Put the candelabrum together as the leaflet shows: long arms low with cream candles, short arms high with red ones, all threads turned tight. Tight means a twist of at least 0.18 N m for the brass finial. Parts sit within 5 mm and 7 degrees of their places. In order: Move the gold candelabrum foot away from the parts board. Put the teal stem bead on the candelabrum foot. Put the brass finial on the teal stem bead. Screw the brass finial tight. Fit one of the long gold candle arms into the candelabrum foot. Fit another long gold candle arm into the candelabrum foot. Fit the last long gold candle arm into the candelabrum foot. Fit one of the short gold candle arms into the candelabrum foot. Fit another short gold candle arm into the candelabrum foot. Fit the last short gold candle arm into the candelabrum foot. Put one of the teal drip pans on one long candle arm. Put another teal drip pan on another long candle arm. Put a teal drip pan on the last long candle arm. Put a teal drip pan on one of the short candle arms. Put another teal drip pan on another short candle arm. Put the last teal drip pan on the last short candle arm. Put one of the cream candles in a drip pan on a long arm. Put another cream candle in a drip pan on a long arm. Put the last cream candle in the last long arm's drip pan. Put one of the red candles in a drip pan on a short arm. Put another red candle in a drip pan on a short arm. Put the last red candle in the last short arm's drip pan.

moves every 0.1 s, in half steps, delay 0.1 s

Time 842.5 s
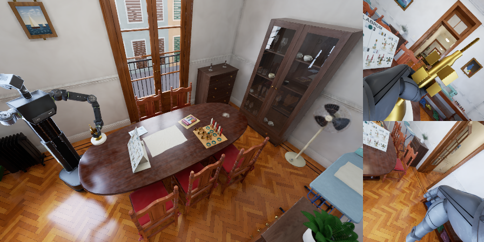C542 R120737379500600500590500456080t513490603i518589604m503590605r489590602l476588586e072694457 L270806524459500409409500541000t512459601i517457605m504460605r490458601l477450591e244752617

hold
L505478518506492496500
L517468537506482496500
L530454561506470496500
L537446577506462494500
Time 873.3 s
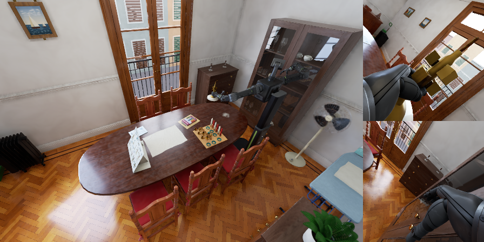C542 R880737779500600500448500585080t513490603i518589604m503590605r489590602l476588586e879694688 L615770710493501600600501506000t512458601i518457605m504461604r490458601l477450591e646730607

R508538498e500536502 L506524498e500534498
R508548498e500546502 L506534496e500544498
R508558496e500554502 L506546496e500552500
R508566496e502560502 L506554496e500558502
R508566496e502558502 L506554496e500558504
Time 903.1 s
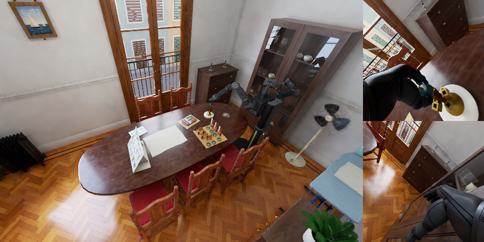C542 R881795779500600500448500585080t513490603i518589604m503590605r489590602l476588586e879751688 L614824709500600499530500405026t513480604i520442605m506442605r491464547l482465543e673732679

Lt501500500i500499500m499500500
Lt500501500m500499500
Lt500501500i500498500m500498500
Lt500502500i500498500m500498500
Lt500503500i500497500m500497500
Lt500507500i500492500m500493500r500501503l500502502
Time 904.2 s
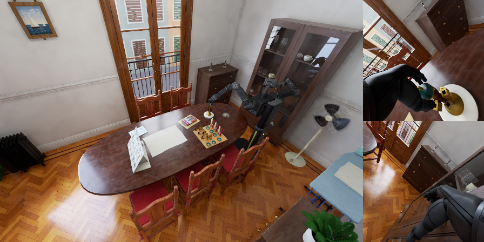C542 R881795779500600500448500585080t513490603i518589604m503590605r489590602l476588586e879751688 L614824709500600499530500405044t513489605i520432606m505432605r491466553l481466547e673732679

L498486498l500500501
L498462498l500500501
L500444498r500500501l500500501
L500438498
L500448498l501500501
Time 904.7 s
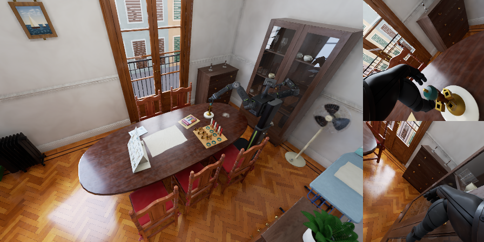C542 R881795779500600500448500585080t513490603i518589604m503590605r489590602l476588586e879751688 L614817709500600500530500405044t513489605i520433606m505432605r491466555l481467549e677729679

Lr500501501
hold
hold
Ll500501501
L500498496
Le498496494
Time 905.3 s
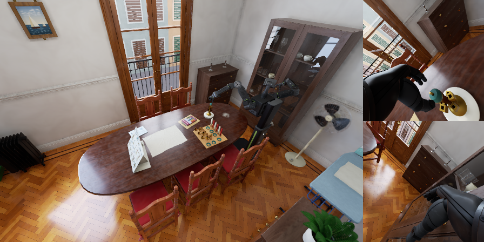C542 R881795779500600500448500585080t513490603i518589604m503590605r489590602l476588586e879751688 L614813709500600499530500405044t513489605i520433606m505432605r491467556l482467550e679727679

hold
L498490492t500498500i500501500m500501500
L498470486t500493499i499504499m500504499r500500499l500500499
L497470462t500498500i500501500m500501500l501500500
L495492424t500493499i500504499m500504499l501500499
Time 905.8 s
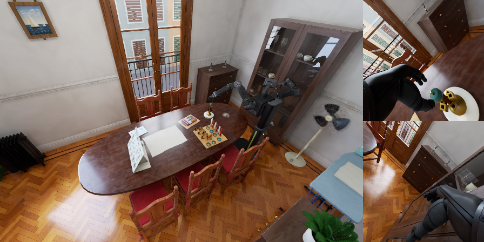C542 R881795779500600500448500585080t513490603i518589604m503590605r489590602l476588586e879751688 L614810708500600500530500405038t513485604i520435605m505435605r491467555l482467550e679725677

L492524390500502500500t500501500i500501500m500501500l501500500e466488443
L490544370e452494430
L491556362500504500500i500499501l500500501
L491560362
L492562364500504500500
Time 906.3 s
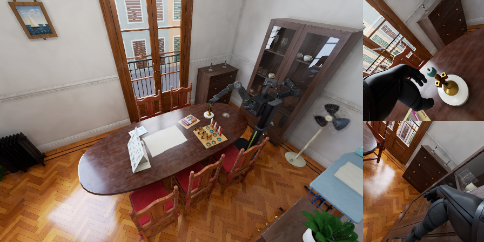C542 R881794779500600500448500585080t513490603i518589604m503590605r489590602l476588586e879751688 L612816685499600500528500404037t513485604i520436605m505436605r492467555l482467550e670724663

L492560364
L492560364498504500500e443530422
L491560362
L491560362498504500500
L491562362
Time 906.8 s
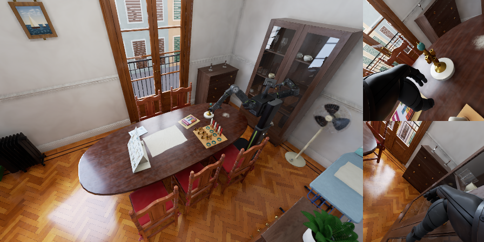C542 R881795779500600500448500585080t513490603i518589604m503590605r489590602l476588586e879751688 L610829656499600500526500403037t513486604i520435606m505436605r492467555l482467550e658731647

L492562364
L492560364500502500500
L492560364500504500500e463568417
L492560364e469572415
L492562364e475576415
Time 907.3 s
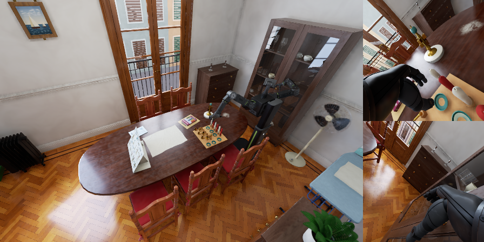C542 R881795779500600500448500585080t513490603i518589604m503590605r489590602l476588586e879751689 L608842628500600501524501403037t513486604i520435606m505436605r492467555l482467550e649744630

L492560364498502500500e481582415
L492562370498502500500
L492566380498504500500
L495566404
L496562440
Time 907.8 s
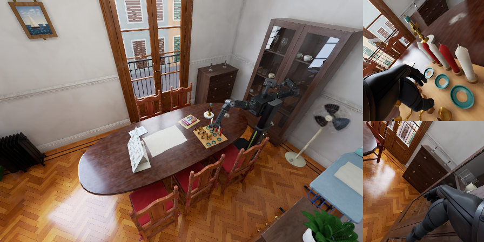C542 R881794778500600500448500585080t513490603i518589604m503590605r489590602l476588586e879752689 L606855600500600500521500402037t513486604i520435606m505436605r492467555l482467550e646763612

L497546472
L498526492
hold
hold
L500500500
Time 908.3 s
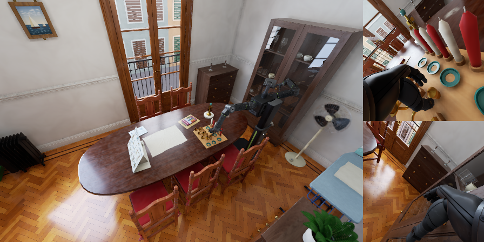C542 R881794779500600500448500585080t513490603i518589604m503590605r489590602l476588586e879752688 L606863595500600500521500402037t513486604i520435606m505436605r492467555l482467550e646769608

hold
L500502500
L500516502
L500532504
L498544504
L498548502
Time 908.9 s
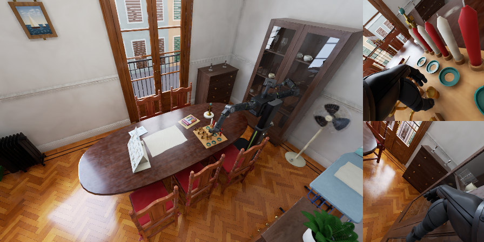C542 R881794779500600500448500585080t513490603i518589604m503590605r489590602l476588586e879752688 L606866595500600500521500402037t513486604i520435606m505436605r492467555l482467550e647772606

L498544502
L500536500
L500524500
hold
hold
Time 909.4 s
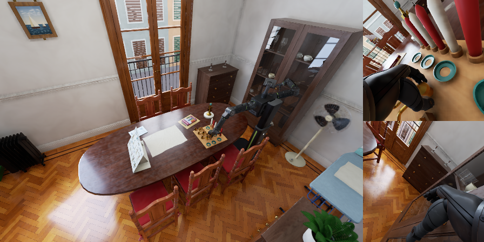C542 R881794778500600500448500585080t513490603i518589604m503590605r489590602l476588586e879752688 L605874595500600500521500402037t513486604i520435606m505436605r492467555l482467550e648778603

hold
Lt500497500i500504499m500502500
Lt500495500i500506499m500504500
Lm500504500
Lt500496500i500504500m500504500
Lt500496500i500503500m500504500
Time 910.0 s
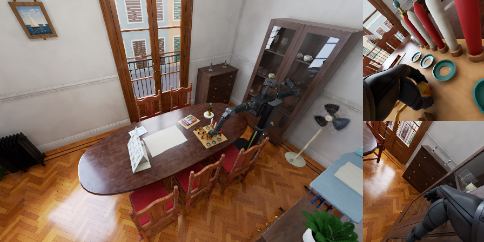C542 R881794778500600500448500585080t513490603i518589604m503590605r489590602l476588586e879752688 L605874595500600500521500402028t513481604i520441605m505440605r492467555l482467550e648778603

Li500504500m500504500
Lt500496500i500504500m500504500
Lt500496500i500504500m500504500
Lt500496500i500504500m500504500
Lt500496500i500499500m500504500
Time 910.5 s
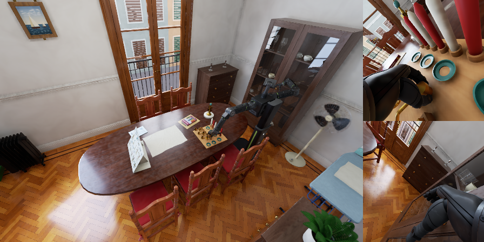C542 R881794778500600500448500585080t513490603i518589604m503590605r489590602l476588586e879752688 L605874596500600500521500402018t513476604i520446605m505446605r492467555l482467550e648778603

Lt500499500i500501500m500501500
Lt501493498i499504499m500502499l500500499
Lt501490497i499505499m500504498r500500497l501500498
hold
Lt501490497i499506498m500505498l501500498
Lr500500498l501500498
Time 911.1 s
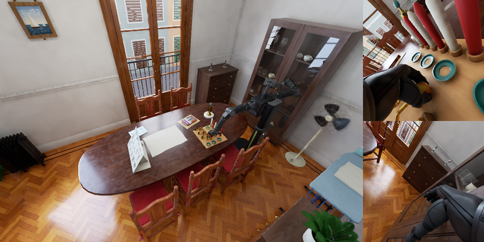C542 R881794778500600500448500585080t513490603i518589604m503590605r489590602l476588586e879752688 L605874595500600500521500402015t513474604i520446605m505447605r492467553l483467548e648778603

Lr500500498l500500498
Lr500500498l500500498
hold
Lt500491498r500500498l500500498
hold
hold
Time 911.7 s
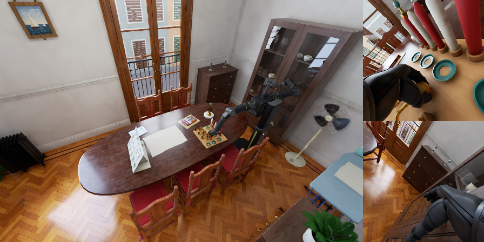C542 R881794778500600500448500585080t513490603i518589604m503590605r489590602l476588586e879752688 L605874596500600500521500402015t513475604i520447605m506447605r492467549l482467545e648778602

hold
L502498502t501490497i500505499r500499499l500499499
L502498504
hold
hold
Lm499505498r500499499l500499499
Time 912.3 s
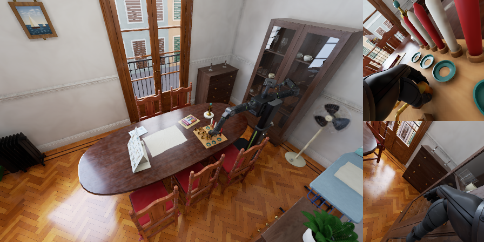C542 R881794778500600500448500585080t513490603i518589604m503590605r489590602l476588586e879752688 L605874596500600500521500402015t513474604i521447605m506447605r492466548l482466544e648778603

hold
hold
L500484500
L500468500r499499500l500499500
L502444504
